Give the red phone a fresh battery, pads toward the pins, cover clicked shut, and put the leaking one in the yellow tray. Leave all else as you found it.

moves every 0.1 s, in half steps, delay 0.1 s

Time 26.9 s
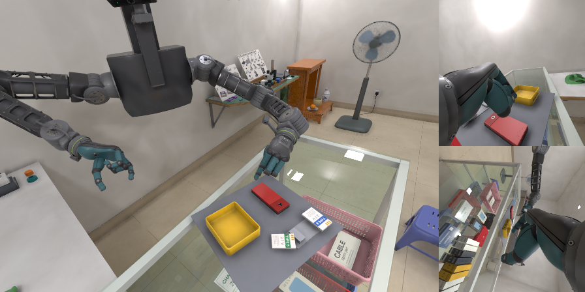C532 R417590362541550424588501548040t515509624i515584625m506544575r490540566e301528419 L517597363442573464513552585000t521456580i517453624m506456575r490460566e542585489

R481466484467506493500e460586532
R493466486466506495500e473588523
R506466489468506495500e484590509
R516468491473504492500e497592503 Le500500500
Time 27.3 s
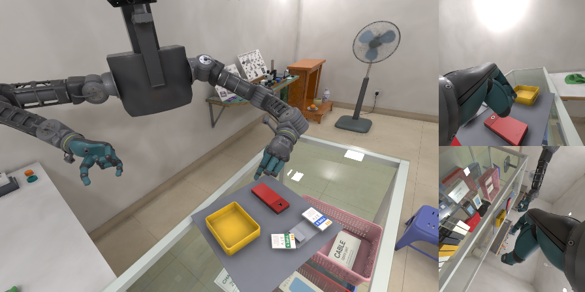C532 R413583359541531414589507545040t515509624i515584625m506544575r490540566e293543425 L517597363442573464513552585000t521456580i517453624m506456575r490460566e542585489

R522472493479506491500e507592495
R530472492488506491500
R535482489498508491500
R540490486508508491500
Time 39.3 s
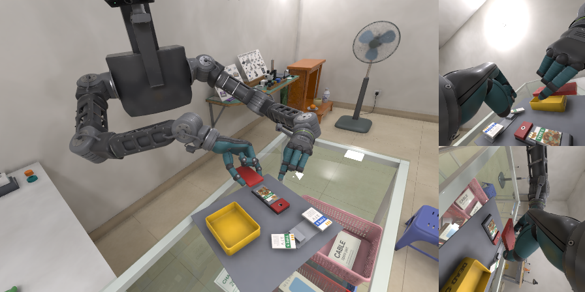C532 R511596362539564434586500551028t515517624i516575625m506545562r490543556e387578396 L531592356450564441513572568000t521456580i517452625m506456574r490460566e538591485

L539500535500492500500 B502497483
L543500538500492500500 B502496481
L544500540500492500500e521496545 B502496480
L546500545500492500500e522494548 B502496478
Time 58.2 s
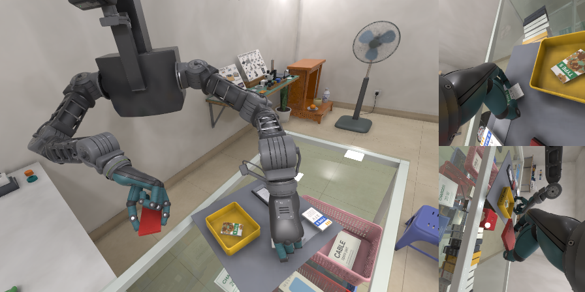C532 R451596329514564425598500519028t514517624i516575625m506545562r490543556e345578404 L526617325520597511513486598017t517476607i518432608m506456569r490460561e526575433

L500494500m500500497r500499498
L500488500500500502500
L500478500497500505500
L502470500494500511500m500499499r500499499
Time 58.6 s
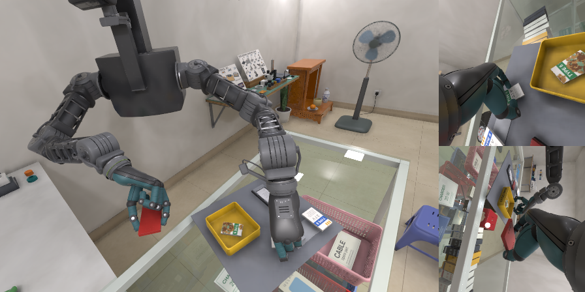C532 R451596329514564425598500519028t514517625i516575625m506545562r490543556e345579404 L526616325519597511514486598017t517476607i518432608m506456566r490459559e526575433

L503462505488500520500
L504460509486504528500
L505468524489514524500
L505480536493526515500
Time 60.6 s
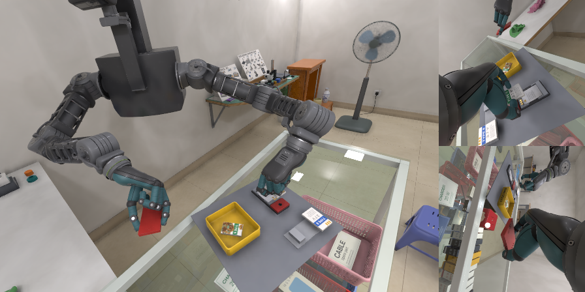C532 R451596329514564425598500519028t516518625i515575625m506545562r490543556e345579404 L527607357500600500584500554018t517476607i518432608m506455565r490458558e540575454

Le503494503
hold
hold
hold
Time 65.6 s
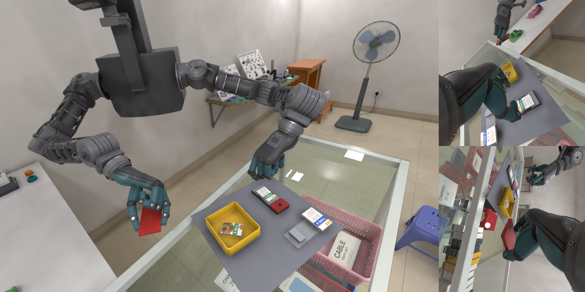C532 R451596329514564425598500519028t515517625i515575625m506545562r490543556e345579404 L523598364500600500584500554023t516480606i517426608m506456574r490460566e544571460

B500500546
B500500560
B500500569
B500499575
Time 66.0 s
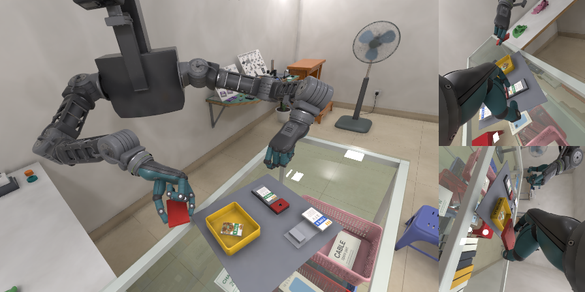C532 R470596336523564427595500530028t515517625i515575625m506545562r490543556e356579397 L538598378500600500578500563023t516480606i517426608m506456574r490460566e547571476

B501499576
B501499574
B500500567
B500500557
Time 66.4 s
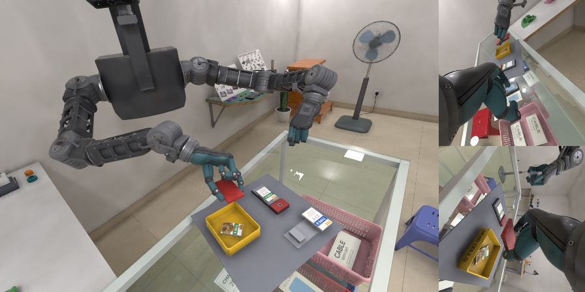C532 R501596352538564433587500549028t515517625i515575625m506545562r490543556e377579388 L559598408500600500563500578023t516480606i517426608m506456574r490460566e547571506

B500500543
B500499528
hold
hold
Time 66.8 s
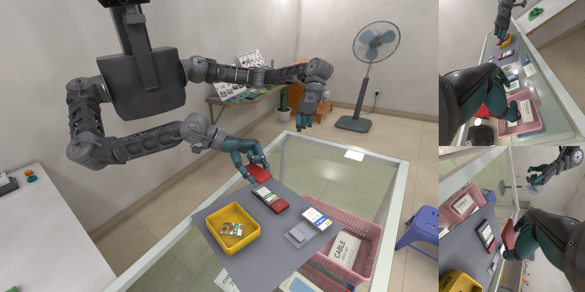C532 R519596366546564439580500560028t515517625i515575625m506545562r490543556e391579385 L569598429500600500552500585023t516480606i517426608m506456574r490460566e544571524

hold
hold
hold
R505510505500504500500
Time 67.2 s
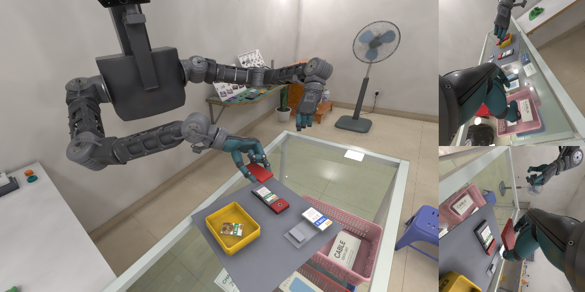C532 R519596366546564439580500561028t515517625i515575625m506545562r490543556e391579385 L569598429500600500552500585023t516480606i517426608m506456574r490460566e544571524

R510520510500508500500
R513526517500512500500
R511524517500512500500
R508516512
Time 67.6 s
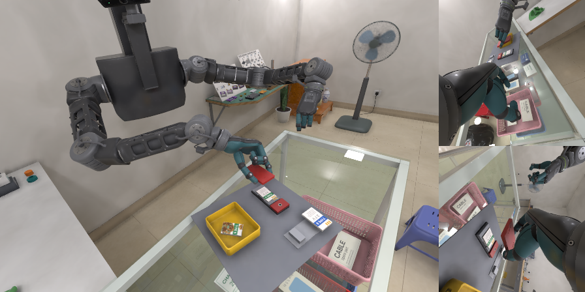C532 R521599367543564437582500557028t515517625i515575625m506545562r490543556e393580387 L569598429500600500552500586023t516480606i517426608m506456574r490460566e544571524

hold
hold
R500500500
hold
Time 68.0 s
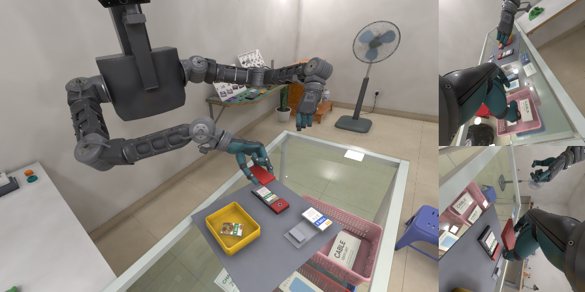C532 R522601369541564436584500554028t515517625i515575625m506545562r490543556e394582388 L569598429500600500552500586023t516480606i517426608m506456574r490460566e544571524

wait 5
R498500498
hold
hold
hold
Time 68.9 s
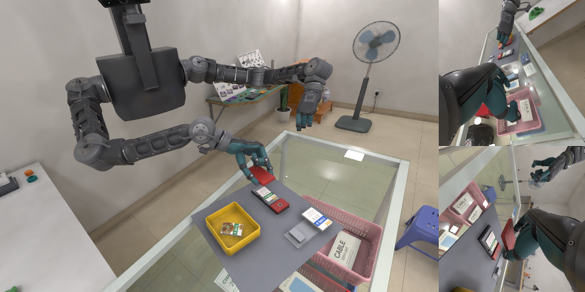C532 R521601368541564436584500554028t515517625i515575625m506545562r490543556e394582388 L569598429500600500552500586023t516480606i517426608m506456574r490460566e544571524

R503512497
R508524491498500502500
R511538486497500503500
R512544482497500505500
R512544482497500505500
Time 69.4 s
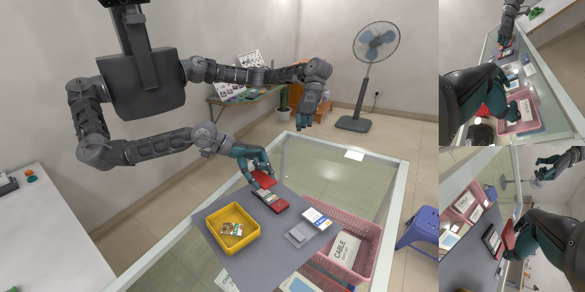C532 R522604367541564435584501554028t515517625i515575625m506545562r490543556e395582389 L569598429500600500552500586023t516480606i517426608m506456574r490460566e544571524

R509538486
R508528491
R504520493500500502500
R503510495
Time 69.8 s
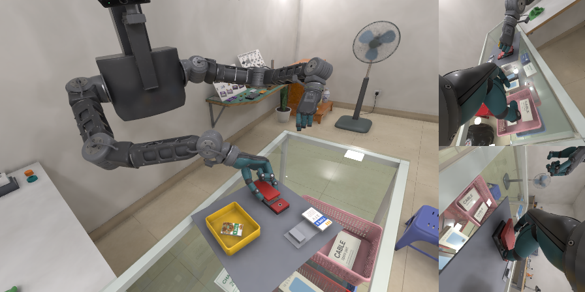C532 R525613364539564434584505554028t515517625i515575625m506545562r490543556e398583391 L569598429500600500552500586023t516480606i517426608m506456574r490460566e544571524

R504506493
R505504495
R503504497
R498504498
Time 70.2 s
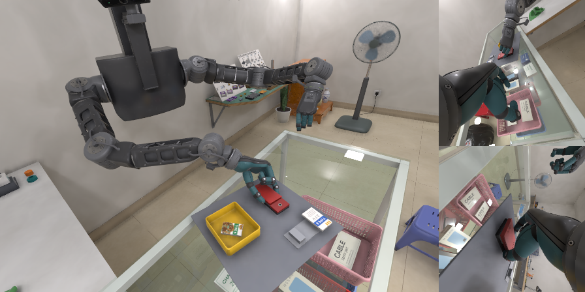C532 R525615363539564434584505554028t515517625i515575625m506545562r490543556e399583392 L569598429500600500552500586023t516480606i517426608m506456574r490460566e544571524

R497504497
R495504497
R495504497500500498500
R497504497503500495500
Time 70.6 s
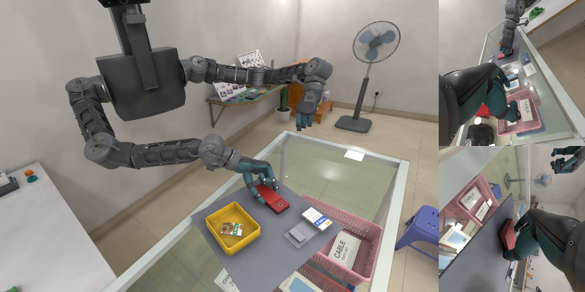C532 R525615362539564434584505554028t515518625i515575625m506545562r490543556e399583392 L569598429500600500552500586023t516480606i517426608m506456574r490460566e544571524

R498506500506500493500
R498504500503500495500
hold
R500504500
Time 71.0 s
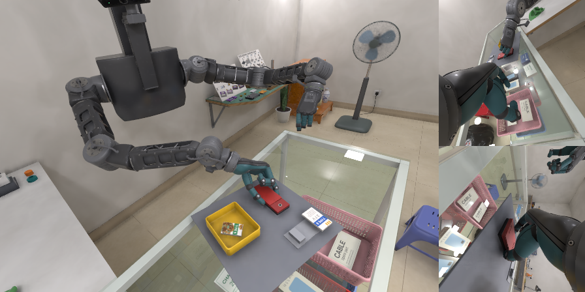C532 R525615362542564435584500554027t514518624i515575625m506545562r490543556e397585391 L569598429500600500552500586023t516480606i517426608m506456574r490460566e544571524

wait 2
R500500500t501508499i501492499
R500498500t500501500i500500501
Rt500498500i500502500
R500496500t500496500i500504500
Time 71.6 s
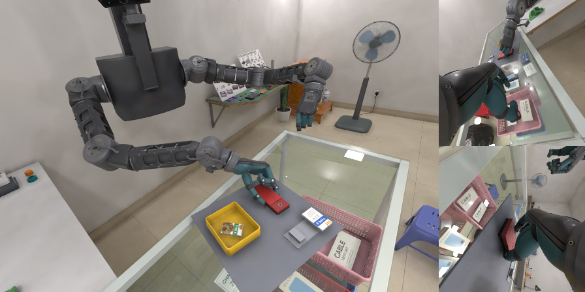C532 R525615362542564435584500554029t514517624i515576626m506545562r490543556e397585391 L569598429500600500552500586023t516480606i517426608m506456574r490460566e544571524

R500494500t500493500i500506499m500499503r500499502
R500492500t501494500i500506500m500499506r500498506
R500492500t501497500i500503500r500498508
R500490500m500500506r500498506
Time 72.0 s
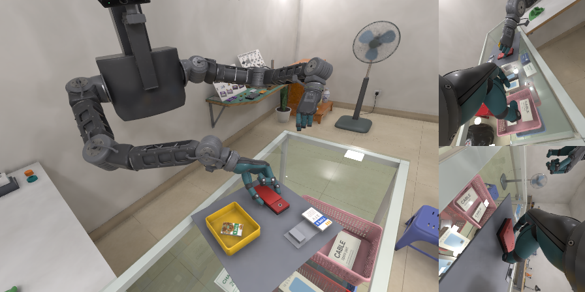C532 R525615362542564435584500554037t514511625i515582625m506544565r490542558e397584391 L569598429500600500552500586023t516480606i517426608m506456574r490460566e544571524

R500486500m500500506r500499504
R500484500r500500503
R500484500m500500503
R500488500t500506500i500494500
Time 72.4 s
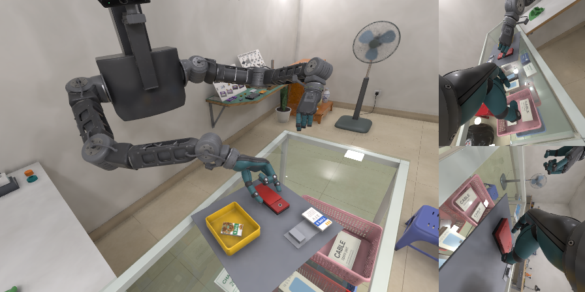C532 R525612362542564435584500554038t515510625i515583626m506544573r490540565e397584391 L569598429500600500552500586023t516480606i517426608m506456574r490460566e544571524

R500492502t500511500i500488500
R499494504502500498500t500511500i500488500
R499494506t500510500i500487500
R496498507500502498500t500510500i500488500
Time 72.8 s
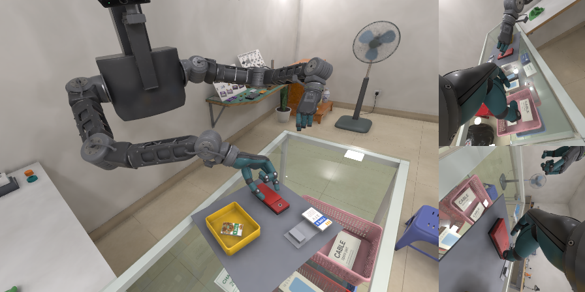C532 R525610363542564436584500554024t515519625i515573626m506544574r490540566e397583390 L569598429500600500552500586023t516480606i517426608m506456574r490460566e544571524

R496500507t500510500i500494500
R496500507500502500500t500501499i500496499
R496498507t500506498i501491498m500500499r500500499
R496500507502502498500t500502499i500497499m500499500r500499500
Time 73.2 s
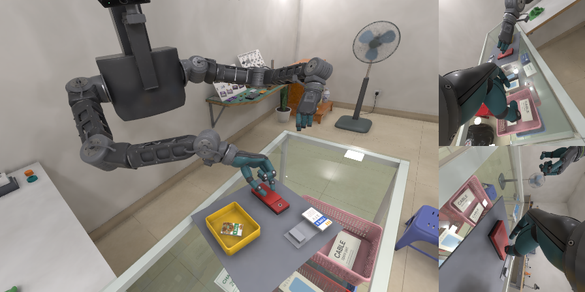C532 R524610364542564435584499553009t515529625i515563625m506544574r490540566e396584390 L569598429500600500552500586023t516480606i517426608m506456574r490460566e544571524

R496502507t501508498i501494498m500500499r500500499
R496500507t501511497i501491497m500500497r500500497
Rt501512496i502489496m500500497
R500500502m500500497r500500497
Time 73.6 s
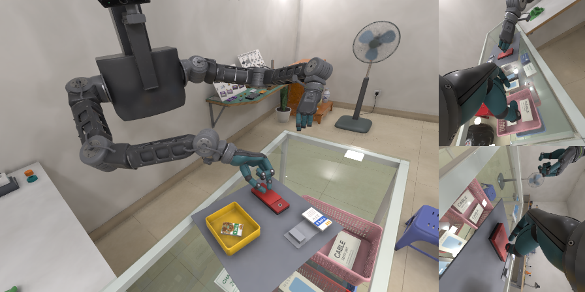C532 R524610366541564436585498553000t516536622i517554623m506544573r490540565e395585390 L569598429500600500552500586023t516480606i517426608m506456574r490460566e544571524

Rt499492503i498508503m500500503r500500503
Rt500494502i499506502m500500501r500500501
Rt499494503i498509503m500500502r500500503
R498504500m500500502
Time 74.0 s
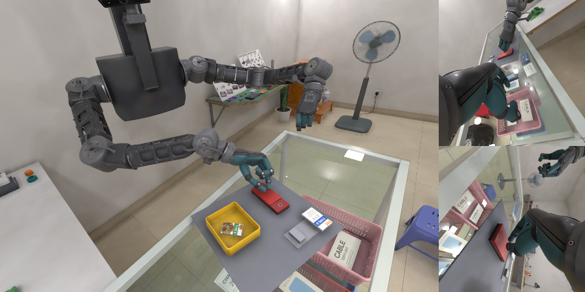C532 R524610366541564436585498553000t515535623i516556624m506544573r490540565e395585390 L569598429500600500552500586023t516480606i517426608m506456574r490460566e544571524

R496512499m500500502
R496518499500498500500
R498516500i500501500
R500514498
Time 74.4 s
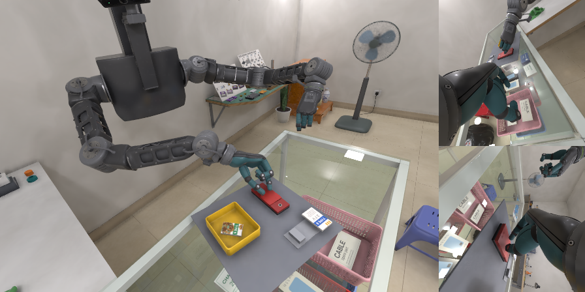C532 R523612366542564436585498553005t515533624i515561626m506544575r490540566e394586390 L569598429500600500552500586023t516480606i517426608m506456574r490460566e544571524

R501516496
R499520496500500502500t502500500
R499524496
R499528494i500502500
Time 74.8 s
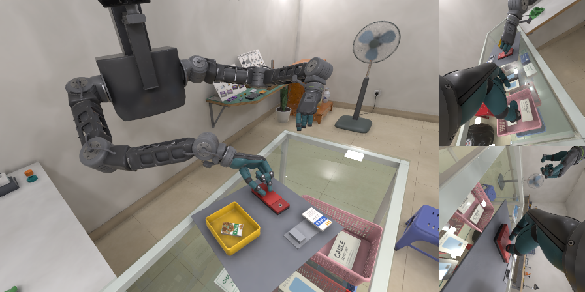C532 R523612366543564436584497554005t513532624i516560625m506544575r490540566e394586391 L569598429500600500552500586023t516480606i517426608m506456574r490460566e544571524

R499532494t504500500
R497532493i499504501
R495532493i499505502
Rt504502500
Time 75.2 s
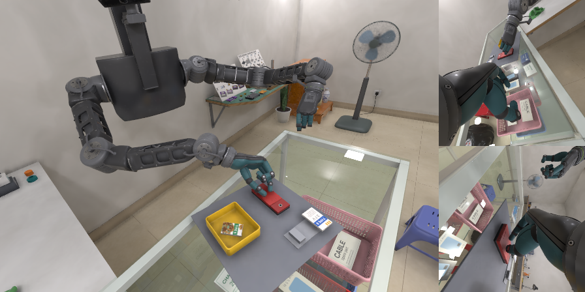C532 R524612366544563436584497554004t513532624i516558624m506544575r490540566e395587391 L569598429500600500552500586023t516480606i517426608m506456574r490460566e544571524

Rt503506499i500499500m500500499r500500499
Rt503510497i501495498m500500497r500500497
R495530495t503508498i501496499
R493520496t502503499i500498500m500500497r500500497
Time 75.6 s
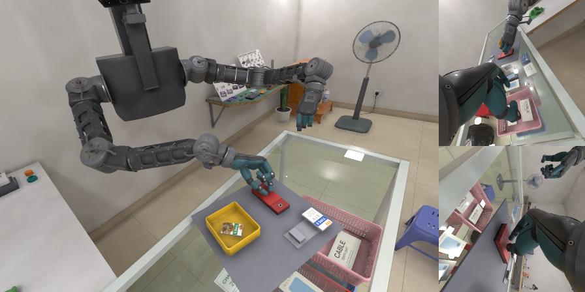C532 R525612366544563436584496554000t514538623i516558624m506544573r490540564e394587391 L569598429500600500552500586023t516480606i517426608m506456574r490460566e544571524

R488508497t501502500i500497500m500500497r500500497
R488494499t501501500m500500497
R491476504t501500500i501497499r500500498
R489452512496500499500t500493501i500504500m500499500r500500501
